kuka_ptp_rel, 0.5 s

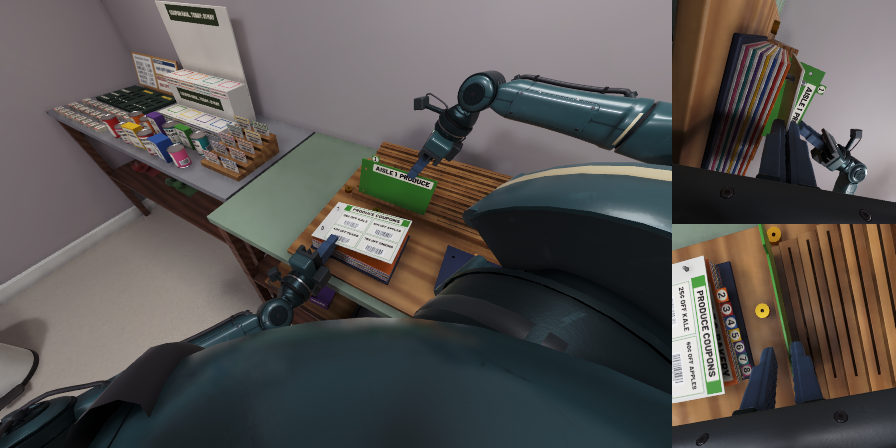R joints 82 102 -84 109 98 -69 -19, 371 -489 166, 30 15 -94, 41 -91 -1, 16. L joints 46 7 -99 88 107 26 -139, 368 -232 72, 38 -92 1, 14 7 99, 2. Torso joints 390. Base. Head -35 49. Camera 93 -45 515, 54 -38 -75, -58 -81 0

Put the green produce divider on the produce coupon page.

R: PTP_REL {A1 -1.48, A2 -0.35, A3 -1.67, A4 -0.40, A5 -0.56, A6 3.02, A7 -0.44}
L: GRIP(0.0)
